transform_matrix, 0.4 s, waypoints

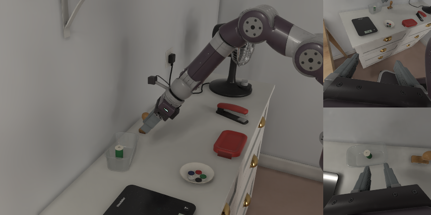R 447 -626 120, 54 -27 -80, -47 -88 -2, 36. L 325 31 227, 17 -76 -63, -98 -19 -3, 94. Camera 818 390 733, -34 -82 -45, -93 36 4
right matrix: 0.699 -0.469 0.540 0.447 -0.382 -0.883 -0.272 -0.626 0.604 -0.016 -0.796 0.120; gripper: 0.036
left matrix: 0.096 -0.981 0.167 0.325 -0.627 -0.190 -0.755 0.031 0.773 -0.033 -0.634 0.227; gripper: 0.094

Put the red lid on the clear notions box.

right matrix: 0.652 -0.573 0.497 0.301 -0.483 -0.819 -0.310 -0.635 0.585 -0.038 -0.810 0.108
left matrix: 0.097 -0.981 0.167 0.325 -0.628 -0.190 -0.755 0.031 0.772 -0.032 -0.634 0.227
